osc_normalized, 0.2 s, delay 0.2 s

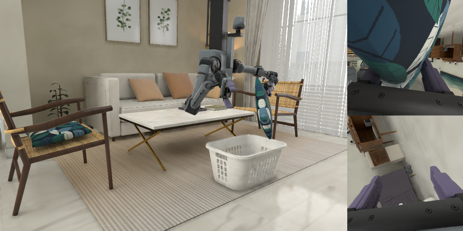R 397 -699 684, 55 -70 -46, -28 36 -89, 94. L 351 88 652, -13 -91 -40, 97 -20 13, 66. Base. Camera 847 -1874 815, -55 81 -18, 83 56 1

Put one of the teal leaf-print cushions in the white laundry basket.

[0.000, 0.000, 0.000, 0.000, 0.000, 0.000, -1.00, -0.089, -0.148, -0.048, 0.014, -0.105, -0.200, -0.21, 0.000, 0.000, 0.000]
